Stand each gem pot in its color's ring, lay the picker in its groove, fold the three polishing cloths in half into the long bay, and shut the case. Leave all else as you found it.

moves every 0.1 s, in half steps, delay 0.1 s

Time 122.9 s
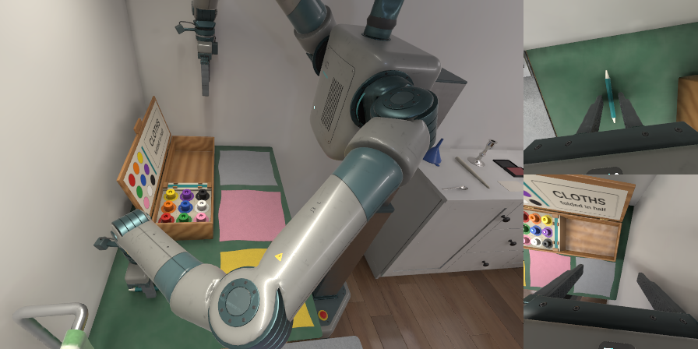C540 R457607501500600500487500599128e487483444 L444689337501600500487500599037e509596289

L502500502
hold
hold
L502498502500500500495
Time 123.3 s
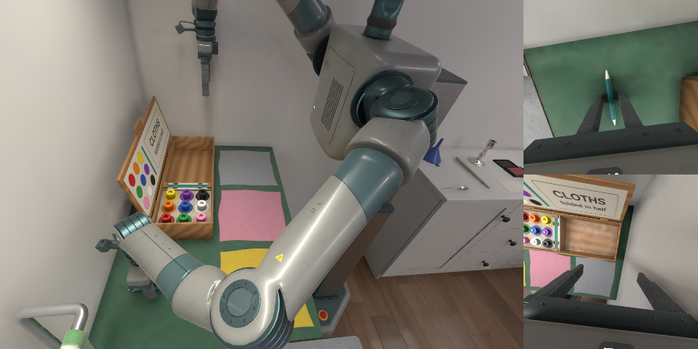C540 R457607501500600500487500599128e487483444 L444690337500600500487500599037e510596289

hold
L502498502500500500495
L502498502500500500495
L500498502500500500495
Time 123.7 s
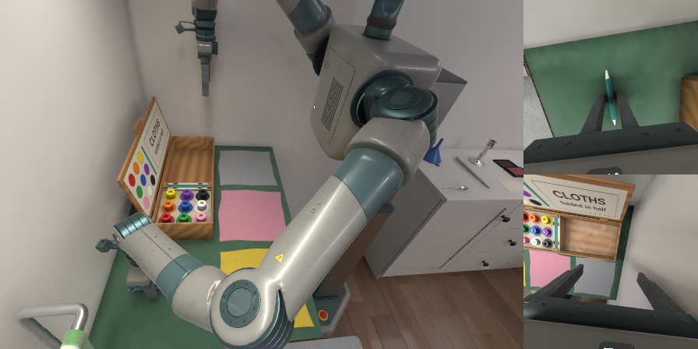C540 R457607501500600500487500599128e487483444 L444691337500600500487500599029e510596289

L500498502500500500495
L500498502500500500495
L502496502500500500495
L502496502500500500495
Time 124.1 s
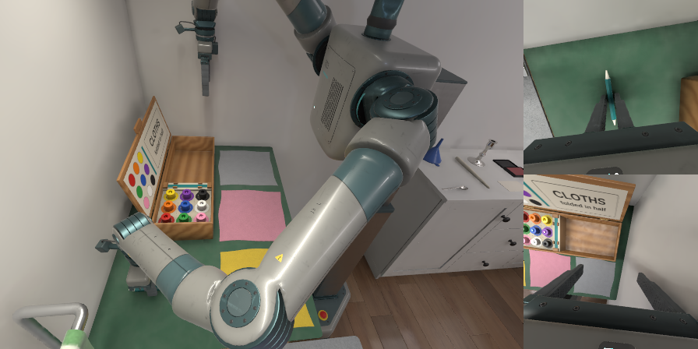C540 R457607501500600500487500599128e487483444 L444691337500600500487500599019e510596289

L502496502500500500495
L502498502498500500495
hold
hold
